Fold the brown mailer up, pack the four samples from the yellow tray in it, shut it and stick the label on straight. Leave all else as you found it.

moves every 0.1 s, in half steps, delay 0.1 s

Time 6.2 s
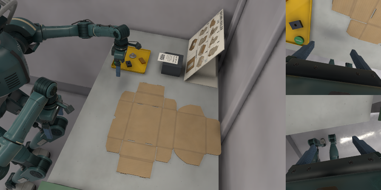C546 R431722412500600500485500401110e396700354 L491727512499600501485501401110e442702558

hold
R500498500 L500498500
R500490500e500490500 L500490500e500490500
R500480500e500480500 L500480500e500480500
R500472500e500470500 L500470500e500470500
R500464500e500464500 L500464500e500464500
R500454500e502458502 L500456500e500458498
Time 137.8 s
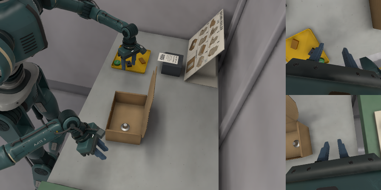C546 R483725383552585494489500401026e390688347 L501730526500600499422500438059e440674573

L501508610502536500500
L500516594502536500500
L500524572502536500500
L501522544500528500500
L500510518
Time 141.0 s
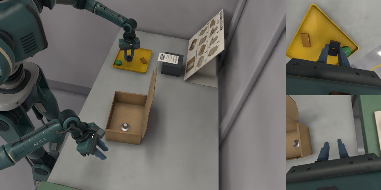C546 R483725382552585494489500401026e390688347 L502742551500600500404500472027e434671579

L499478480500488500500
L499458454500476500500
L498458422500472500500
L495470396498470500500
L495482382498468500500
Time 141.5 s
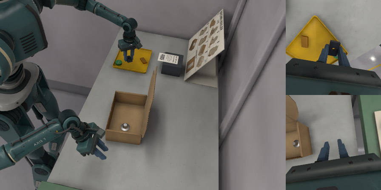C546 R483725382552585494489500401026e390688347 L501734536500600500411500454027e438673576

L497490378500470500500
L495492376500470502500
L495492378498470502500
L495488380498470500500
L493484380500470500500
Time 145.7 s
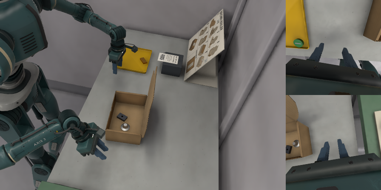C546 R483725382552585494489500401026e390688347 L487730519500600500469500405061e433680574

L493504616500486500505
L493508612500486500500
L493514600500484500500
L494522580500484500500
L497520548500488500500
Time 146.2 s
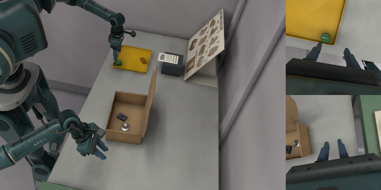C546 R483725383552585494489500401026e390688347 L485732549500600499483500402068e420667587

L499510520502494500500
L500502504502498500505
hold
hold
L500500498500500500497
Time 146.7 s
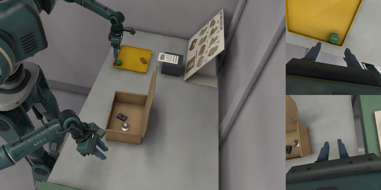C546 R483725382552585494489500401026e390688347 L485734553500600500487500401073e419666588

hold
hold
hold
L506520502500500500489
L510542502500500500482
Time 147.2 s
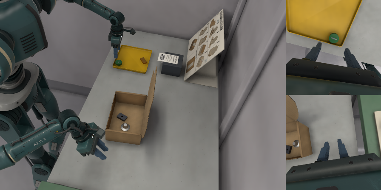C546 R483725382552585494489500401026e390688347 L485735553500600500487500401066e420667587

L512556502
L510560502
L506558502
L502548500
L500528500
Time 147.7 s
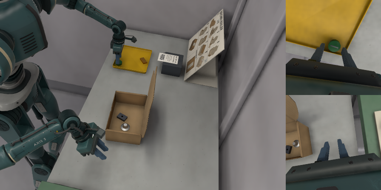C546 R483725383552585494489500401026e390688347 L487750553500600500487500401052e421676582

hold
L498500500
L498500500500500500460
L500500500500500500460
L500500500500500500460
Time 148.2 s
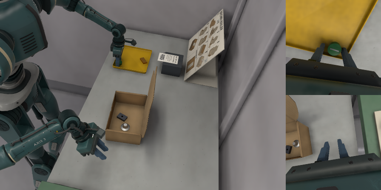C546 R483725382552585494489500401026e390688347 L487752553500600500487500401044e421676582

L500500500500500500460
hold
hold
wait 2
L500478500
L500456500
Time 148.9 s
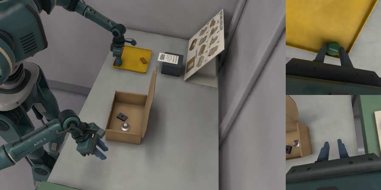C546 R483725383552585494489500401026e390688347 L487751553500600500487500401038e421675583

L500450500
L500454500
L502470500
hold
hold
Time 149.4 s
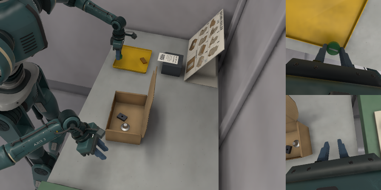C546 R483725382552585494489500401026e390688347 L487741553500600500487500401038e421671585

hold
L503480478
L511462454
L518462422
L523474395
L525486383
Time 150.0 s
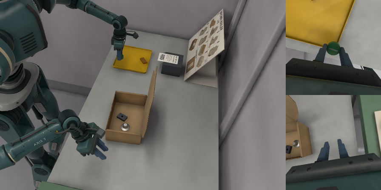C546 R483725382552585494489500401026e390688347 L490735540500600500487500401038e428677579

L527492379
L527496379
L527496377498500500500
L527492377e562520412
L527488379
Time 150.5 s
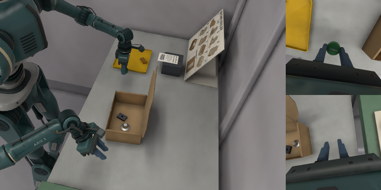C546 R483725383552585494489500401026e390688347 L498733507500600500487500401038e445687556

L527484379
L525482379
L525484381
L525492381
L525512385
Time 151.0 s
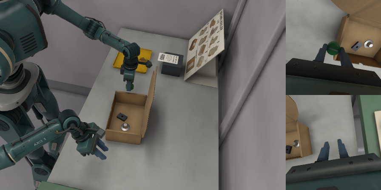C546 R483725382552585494488500401026e390688347 L505729474500600500487500401038e459686527

L523538393
L518574422
L511596452
L505586480
L502562496
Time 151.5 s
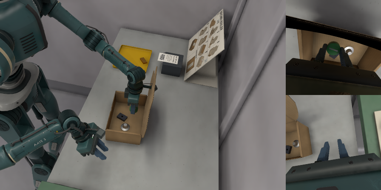C546 R483725382552585494489500401026e390688347 L510745452500600500487500401038e459685506

L500540502
L498526502
L500514502
hold
hold
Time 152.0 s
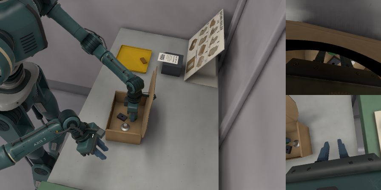C546 R483725382552585494489500401026e390688347 L510753452501600500487500401038e458686505

L500504502500500502514
hold
hold
hold
L502496502
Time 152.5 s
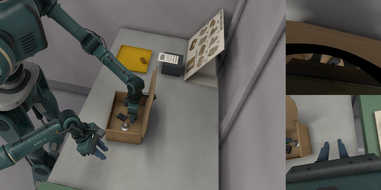C546 R483725382552585494489500401026e390688347 L510753452500600500487500401052e458686504

L502472504
L502442506
L505418520e519486542
L507408538500502500500
L510420564500512500500
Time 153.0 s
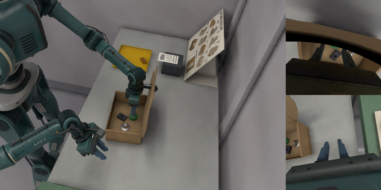C546 R483725382552585494489500401026e390688347 L511736457501600500486500401052e461684513

L514436588500524500500
L517460606500530500500
L517482612502532502500
L515498616502532502500
L515504616500530500500
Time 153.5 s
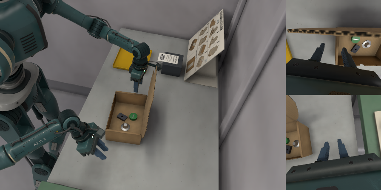C546 R483725382552585494489500401026e390688347 L515727485500600500460500408052e461681536

L513508614500528500500
L513510616502528500500
L513510616502528500500
L511510616500526500505
L511508614500526500500
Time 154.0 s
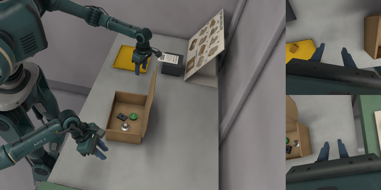C546 R483725382552585494489500401026e390688347 L518729516500600500438500422055e454678556

L511506616502526500500
L513506614502526500497e481470548
L513506614500528500500e483472542
L511506612500530498500
L511510604502530498500
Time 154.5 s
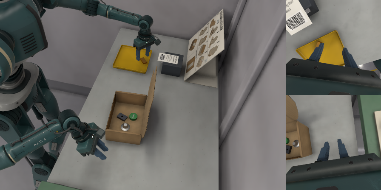C546 R483725383552585494489500401026e390689347 L521731547500600499419500441057e449671568

L508516586502532500500
L508520560500532500500
L503514530500520500500
L500506508502508500500
L500500500
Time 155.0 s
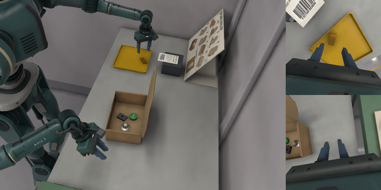C546 R483725382552585494489500401026e390689347 L523734561500600500409500459054e449670569

hold
L500504500500500500489
L498522502
L496540504500498500486
L498554506
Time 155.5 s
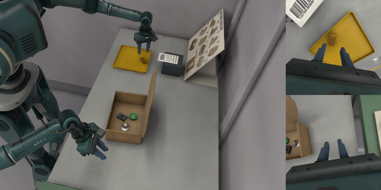C546 R483725382552585494489500401026e390689347 L522739562500600500409500459036e449671568

L498560504
L498558502
L500548500
L500528500
hold
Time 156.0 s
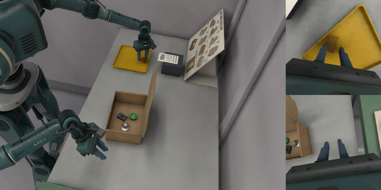C546 R482725382552585494489500401026e390688347 L523750563501600500409501458036e450675564

hold
hold
hold
hold
hold
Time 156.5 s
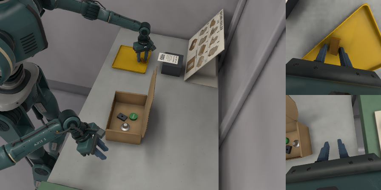C546 R483725382552585494489500401026e390689347 L522752562500600500409500459036e450676563

hold
L502488502
L504478502500500500504
L498484494500492500500
L492498488500486500500
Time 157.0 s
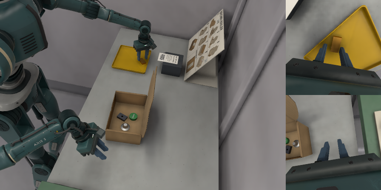C546 R483725382552585494489500401026e390689347 L522749562500600500410500457040e450675564

L492512492500490500500
L498520498
L500516498
hold
hold
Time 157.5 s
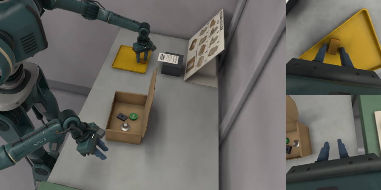C546 R483725382552585494489500401026e390689347 L521752561500600500412500453040e449676564

L500500500500500500460
hold
L500500500
hold
hold
hold
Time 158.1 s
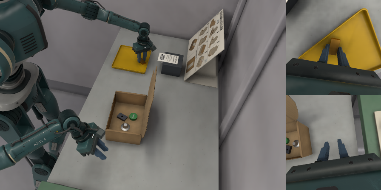C546 R483725382552585494489500401026e390689347 L521752561500600500412500453024e449676564

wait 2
L500478500
L500456500
L500446500
L500452500
L500472500
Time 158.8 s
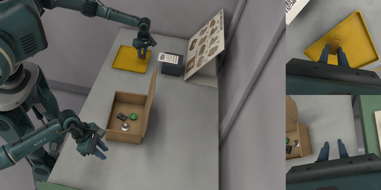C546 R483725382552585494489500401026e390689347 L521742561500600500412500453024e448673568

hold
hold
hold
L497478478500484500500
L491460452500468500500e494490510
L482462420500464500500
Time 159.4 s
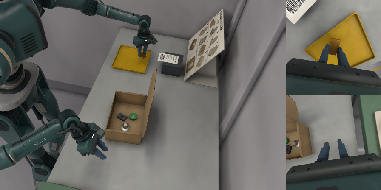C546 R483725383552585494489500401026e390688347 L521738558500600500416500445024e447672569

L477476395498464500500
L475486379498466502500
L475490377498468502500
L477492379498470500500
L477494379500470500500
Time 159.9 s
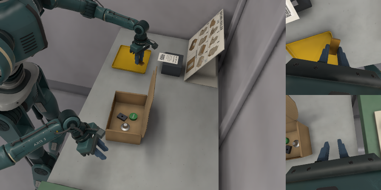C546 R483725382552585494489500401026e390688347 L515733528500600500438500422024e449677562

L475494377500470502500
L477490377498470502500
L477486377498468500500
L479482378498466500500e526516427
L479478378498462500500
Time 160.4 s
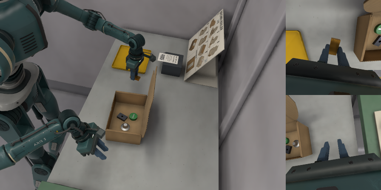C546 R483725383552585494489500401026e390688347 L508730494500600500463500407024e456684544

L479482382500462500500
L477506389500474500500
L480538402500486500500
L486578434
L495602470
